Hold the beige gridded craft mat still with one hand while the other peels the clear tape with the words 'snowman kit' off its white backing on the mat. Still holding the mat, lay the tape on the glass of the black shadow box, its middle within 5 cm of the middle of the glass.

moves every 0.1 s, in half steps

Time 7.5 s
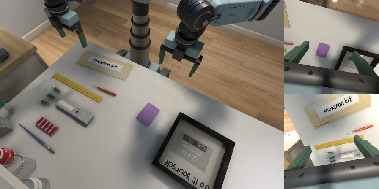C561 R434612377499600500586500449110e397567441 L538610339500600499586500450110e602567376

R500500500500500500487 L500500500500500500491
R498512509496498502500 L480512513
R496530522489492504478 L451530533500496500483
R492546531484490505500 L430544548502494501500
R492552534481488506484 L424548553502494501490
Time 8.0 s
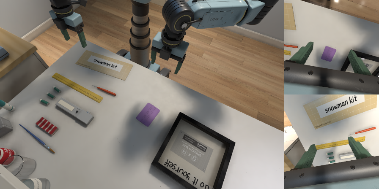C561 R433619382496599491589499454075e392571446 L527617347500600500588500452084e598569373

R493554537480488507500 L424548553
R493554537480488507484 L424548553502496501489
R493556537481488506500 L424550553500494503500e442520474
R493554537481486506484 L424550553500494503490e441520476
R493552537480486507500 L424548553502494501500
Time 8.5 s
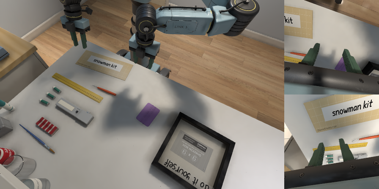C561 R431634392492595471594498466037e383579459 L506631361499600500590501456060e583574366

R494554538480488507484 L424548553502494501490
R494552538481488506500 L425546551
R494552538481488506486 L424546553500496503490
R494550535481488506500 L424548553502494501500
R493546532482490507491 L425548551502494501492e418530499
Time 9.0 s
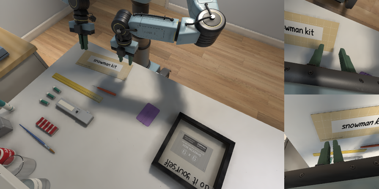C561 R429648401490588453597498477002e378588474 L485644375498600501592502461033e562584362

R496542529485490506500 L428544546
R497534525486492505500 L436538542500496503500
R500522517490494503500 L457528531
R500510507 L483512513
L499502502500500500500
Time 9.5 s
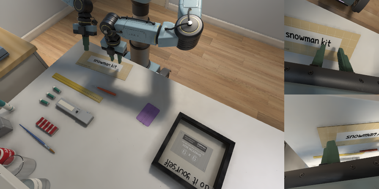C561 R428655406490583445598500482000e377593482 L473651383497600501593503463032e547590364

hold
hold
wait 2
R498500499 L500498497
hold
R498500499 L501500498
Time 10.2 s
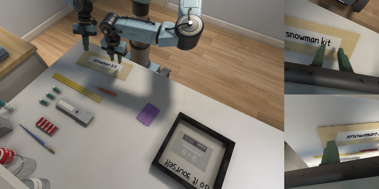C561 R428655406490583445598500482000e377592482 L473651383497600501593503463032e547590364

hold
hold
R494520505 L506522495
R487540510 L512542491
R491542508 L512544494
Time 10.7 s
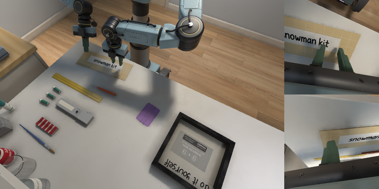C561 R427659407490583445598500482000e377594484 L475655382497600501593503463032e548592364

R498532503 L505538496
R502518501 L504532498500502500500
L501526498
L498516499
hold
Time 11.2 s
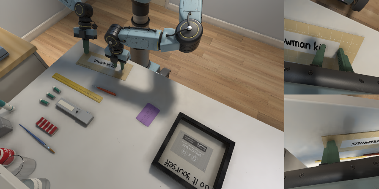C561 R426661407490582444598500482000e378595485 L476662381497600501593503462032e549595366

hold
R500514503 L498510499
R500512503 L497514500
L494514501
L489514504502500501468
L481514506
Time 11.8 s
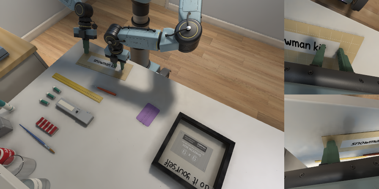C561 R426661407489582444598501482000e378595485 L476662381499600500593501463028e548595366

R502512501 L474514511
L480514510
R498502499500500500510 L498502499500500500500
R497502498500500500505
L505502496
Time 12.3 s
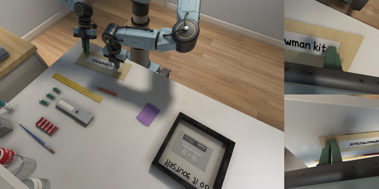C561 R426661407489582444598501482001e377595485 L474662382499600500593501462000e546595366

hold
hold
R500506500 L500498500500500500512
R500512500 L500494500500500500532
R500514500 L497488500502500501500
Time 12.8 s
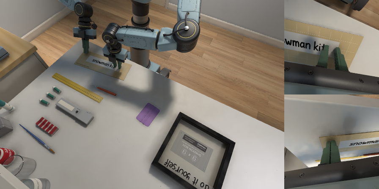C561 R426661407489582444598501482000e377595485 L474661382498600500593502462024e547595366

R500516500 L496486499503500502500
R500518500 L496488499
L497492500
L497496500
hold
L498500499
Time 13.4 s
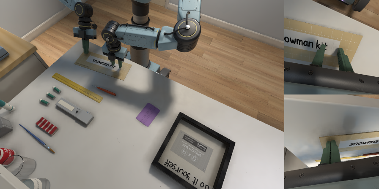C561 R426661407489582443598501482000e377596485 L473659382497600501593503462032e547594365

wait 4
L497502498
hold
hold
hold
L498514499
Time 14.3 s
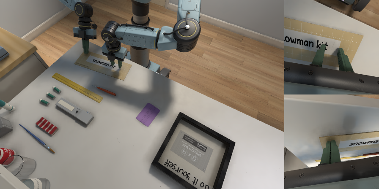C561 R426661407489582443598501482000e377596485 L473659382497600501593503462032e547594365

L498526499
L498528499
L498522499
L500518500
hold
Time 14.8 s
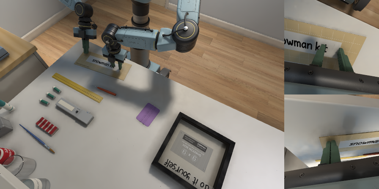C561 R426661407489581443598501482000e378596485 L473662382498600500593502462032e546596366

hold
L496518502
L490518503503500502468
L482518507503500502500
L473518513503500502500
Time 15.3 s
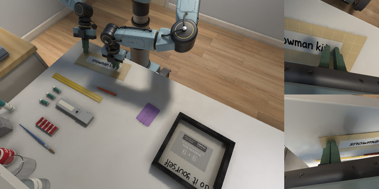C561 R425661407488582443598501482000e377596486 L471662382498600500593502463005e545596366

L479518512
hold
L484518511
L486514509
L484508511
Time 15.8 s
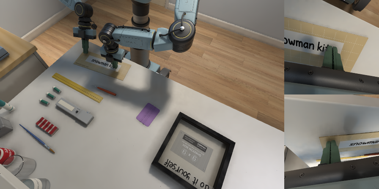C561 R425661407488582443598502481000e377596486 L471662382499600500593501463001e543596367

L483502510
L479496512
L477492511
L482492507
hold
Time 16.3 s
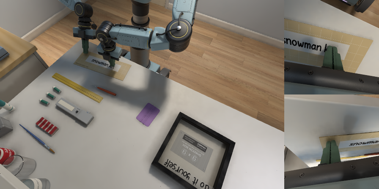C561 R425661407488582443598501481000e377596485 L467661384498600501593503463001e540596367

hold
hold
L481498506500496500500
L460492513502492501500
L452486514500488503500
L452484512500486503500e461494509
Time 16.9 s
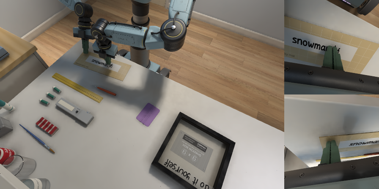C561 R425661407488582443598501482000e377596485 L460659387496600502595504468001e534597369

L454484511502484504500e464492508
L457482508501484506500
L458482506501484506500
L458482506501482506500
L458484506501482506500
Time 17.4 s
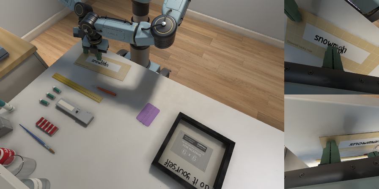C561 R425661407488581443598501482000e378595485 L448654389492600502598509483001e526595371

L456482505501484506500
L458482503501486506500
L459484505501490506500
L458484506501492506500
L457482508501494506500
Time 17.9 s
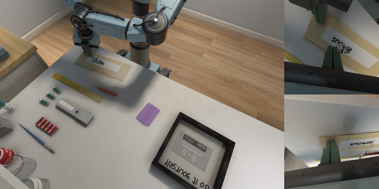C561 R425661407488581443598501482000e378595485 L437649391486599501599514495001e517594375

L458482509501496506500
L458484509501498506500
L457484508499500504500
L457484508499500504500e468486516
L458484509501500506500e469484515
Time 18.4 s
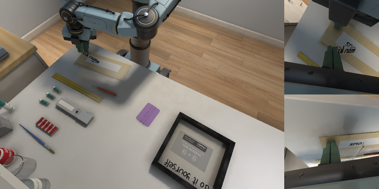C561 R425661407488581443598501482000e378596485 L425644394482598501598518497001e509592379

L460484510501500506500
L458484509500500507500
L457484508
L458482509501500506500
L460478510501500506500
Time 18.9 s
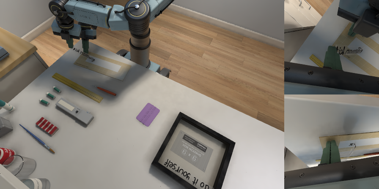C561 R425661407489581443598501482000e377596485 L414639397477597501597523497000e501588384

L464472508499500504500
L468468509499500504500
L480460507
L492452501499496502500
L514454485496488502500
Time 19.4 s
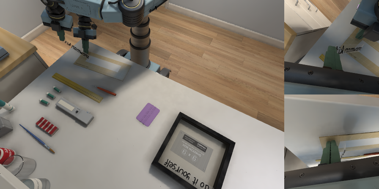C561 R425661407489581443598501482000e377596485 L408629399474596500596526498000e496583388

L531460471496482502500e532480464
L545468456495478504500e544482453
L550476452492476504500
L556476447492474504500
L559474444492472504500
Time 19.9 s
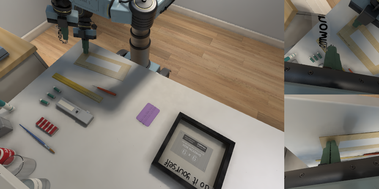C561 R425661407489581443598501482000e377596485 L420620388471595489594531516000e507579376

L564476440492470504500
L566478437492470504500
L572478434492470504500
L573478432490470503500e565486469
L575480429490468503500e571484471
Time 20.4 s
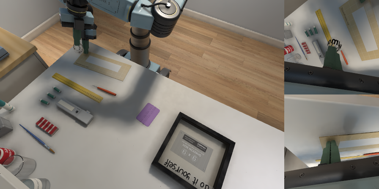C561 R425661407489581443598501482000e377596485 L439613371472592473584537539000e525578367

L578482428492468504500e573490475
L578484428492470504500e571496481
L579484427492470504500e571496485
L580486425491470506500e571492488
L583490425490468503500
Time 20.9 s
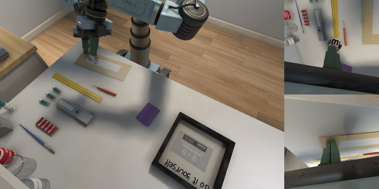C561 R425661407489581443598501482000e378596485 L461608352477588458568546558000e545576361

L581488423490470503500
L580488425492470504500
L583488425491470506500e570492502
L583490425492470504500
L580492425492470504500
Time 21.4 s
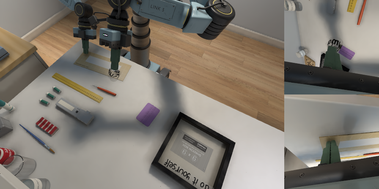C561 R425661407489581443598501482000e378595485 L484604332487583446547554570000e564574361

L580494425492470504500
L583494425489470504500
L583496425489470504500e549496511
L583498425492470504500e546494512
L583496425492472504500e539494511
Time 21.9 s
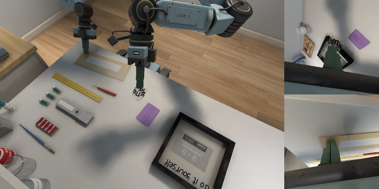C561 R425661407489581443598501482000e378596485 L507603311500578437523561576000e578574364

L583500425492472504500e530498510
L582502426491470506500e526500509
L582504426491470506500e520500507
L580504425490472503500e515500506
L580506425492472504500
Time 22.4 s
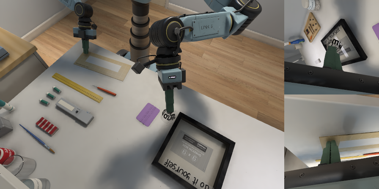C561 R425661407489581443598501482000e378596485 L530603291514573433499568573000e585574366

L582508426492470504500
L581508428491472506500
L581510428491472506500
L578510428492472504500e480500493
L573508432490474503500e472496487
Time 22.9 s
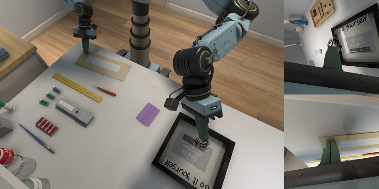C561 R425661407489581443598501482000e378596485 L552605271529569434477572565000e583575366

L563506442492478504500
L548506456493482502500
L525502473
hold
L498500499500500500500
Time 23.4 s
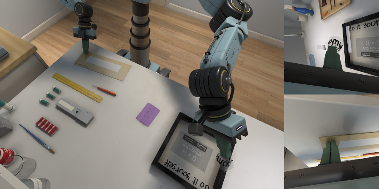C561 R425661407489581443598501482000e377596485 L564606262536567435467575558000e577575364

hold
hold
hold
hold
hold
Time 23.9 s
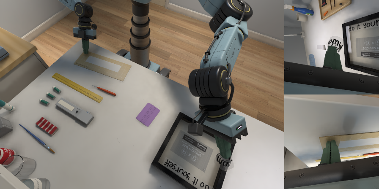C561 R425661407489581443598501482000e377596485 L564606262536567435467575558000e577575364

L503510500496496509500
L507518500490492520500
L513522502487490528500
L512522504487490530500
L510524503490490530500
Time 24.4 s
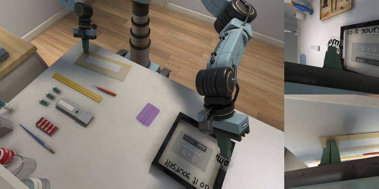C561 R425661407489581443598501482000e377596485 L566610263528567431449571549000e584578367

L509524502491490528500e523536519
L510522503490490530500e516562522
L515526504492488531500e508570523
L518526503493488532500e502564521
L518524503493486532500e499558522
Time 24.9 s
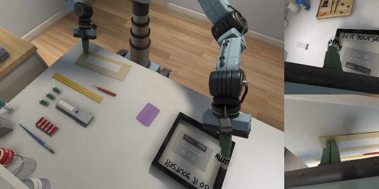C561 R425661407489581443598501482000e378596485 L569617264515568428426556538000e588592372

L516524505495486534500e496552519
L515524504496488532500e493546517
L515524504498488533500e491540516
L515524504498488533500e489536514
L515526504501486533500e488532513
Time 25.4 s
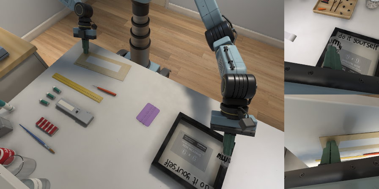C561 R425661407489581443598501482000e378596485 L573623265502568427409531527000e586604377

L515526504501486533500e487528510
L512526504503488532500e487522508
L512526504505488531500e488516506
L512528504506486532500e488514503
L515526504506486532500e487510500
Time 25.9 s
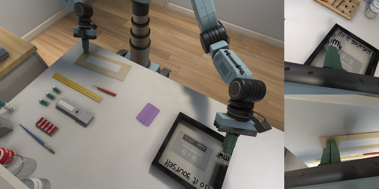C561 R425661407489581443598501482000e378596485 L577630266489570429401500515000e583610379

L512524504506488532500e486508499
L515524504509488532500e488500496
L515526504512486531500e489496492
L515526504512486531500e489494492
L512526504511488528500e488490489
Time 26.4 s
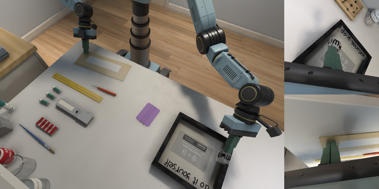C561 R425661407489581443598501482000e377596485 L581637268476570433405469502000e579610377

L510524503513488527500e491484488
L510520503512488524500e495482486
L508518503511492518500e497482490
L506512502507494510500
L503504500502498504500
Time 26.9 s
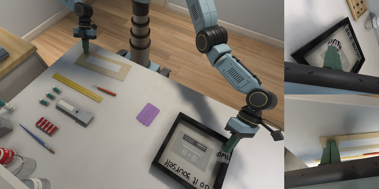C561 R425661407489581443598501482000e378596485 L584642269467571437413451490000e578606374

hold
hold
hold
hold
L497506500495500504500
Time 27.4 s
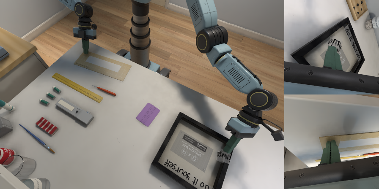C561 R426661407489581443598501482000e378596485 L584642269467571437414451490000e578606374

L497510500488500506500
L496512502487500508500
L499512502487500508500
L499512502
L500512500
